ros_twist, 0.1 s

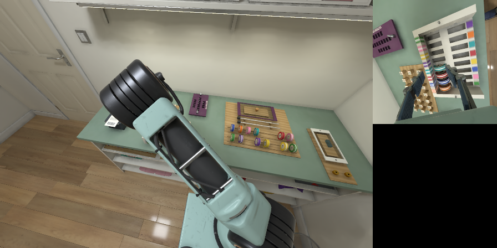R 503 378 929, 30 1 -95, -95 -2 -30, 66. Base. Camera -6 151 1563, 62 13 -78, 20 -98 0

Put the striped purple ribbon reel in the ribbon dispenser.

twist: {linear: {x: 0.008, y: -0.220, z: 0.030}, angular: {x: 0.02, y: 0.09, z: 0.02}}
gripper: {position: 0.066}
cmd_vel: {linear: {x: 0.000, y: 0.000}, angular: {z: 0.00}}
